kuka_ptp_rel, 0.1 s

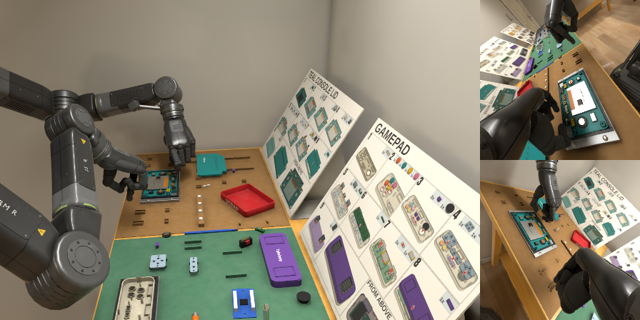R joints 40 15 -64 125 13 -105 59, 356 11 65, 0 0 -100, 98 22 0, 0, tips 21 44 80, 17 47 124, 6 43 74, -10 40 66, -22 38 60. L joints 48 31 -36 73 82 -89 -69, 505 192 29, 0 -1 -100, 3 100 -1, 14, tips 17 -27 106, 17 -68 107, 7 -43 74, -10 -40 66, -22 -39 59. Torso joints 332. Base. Camera 279 -889 538, 33 85 -41, 93 -36 -1

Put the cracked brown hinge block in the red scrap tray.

L: PTP_REL {A1 0.13, A2 -0.21, A3 -0.19, A4 -0.38, A5 -0.17, A6 -0.06, A7 -0.22}
